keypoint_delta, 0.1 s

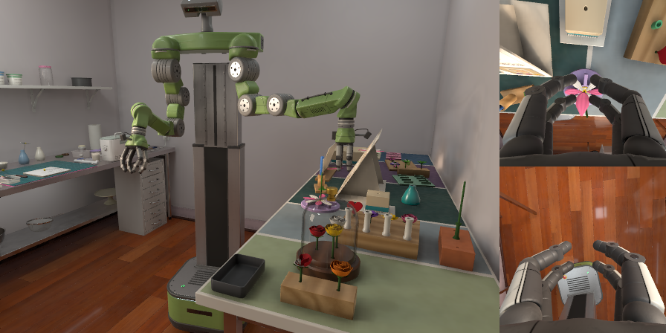R -494 322 1361, -9 93 -36, -90 8 42, 31, tips 18 -24 146, 18 23 147, -18 23 147, -18 -23 147. L 360 274 1217, 2 100 -4, -34 -3 -94, 19, tips 18 18 146, 18 -17 146, -18 -17 147, -18 18 146. Base. Camera 437, 0 22 98, 100 -1 0

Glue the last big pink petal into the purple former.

R500500500504500498496501502t500500500i500501500m500501500r500499500 L507558490487500503489499512i500500500m500501499r500498499 B500500500
